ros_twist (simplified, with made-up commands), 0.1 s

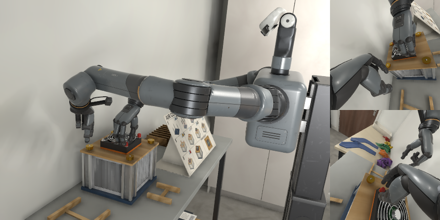R 555 187 233, 0 0 -100, 32 95 0, 24, tips 17 27 124, 25 68 125, 6 68 125, -13 41 67. L 640 319 282, 0 0 -100, -50 87 0, 19, tips 17 -21 124, 26 -71 126, 6 -44 75, -13 -41 66. Base. Camera 61 1182 697, 32 -90 -29, -94 -35 6

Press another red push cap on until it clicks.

right_twist: {linear: {x: 0.001, y: -0.001, z: -0.018}, angular: {x: 0.00, y: 0.00, z: 0.00}}
right_gripper: {position: 0.024}
right_thumb: {thumb_x: 0.000, thumb_y: 0.000, thumb_z: 0.000}
right_index: {index_x: 0.000, index_y: 0.000, index_z: 0.000}
right_middle: {middle_x: 0.000, middle_y: 0.000, middle_z: 0.000}
right_ring: {ring_x: 0.000, ring_y: 0.000, ring_z: 0.000}
left_twist: {linear: {x: 0.000, y: 0.000, z: 0.000}, angular: {x: 0.00, y: 0.00, z: 0.00}}
left_gripper: {position: 0.020}
left_thumb: {thumb_x: 0.000, thumb_y: 0.000, thumb_z: 0.000}
left_index: {index_x: 0.000, index_y: 0.000, index_z: 0.000}
left_middle: {middle_x: 0.000, middle_y: 0.000, middle_z: 0.000}
left_ring: {ring_x: 0.000, ring_y: 0.000, ring_z: 0.000}
cmd_vel: {linear: {x: 0.000, y: 0.000}, angular: {z: 0.00}}
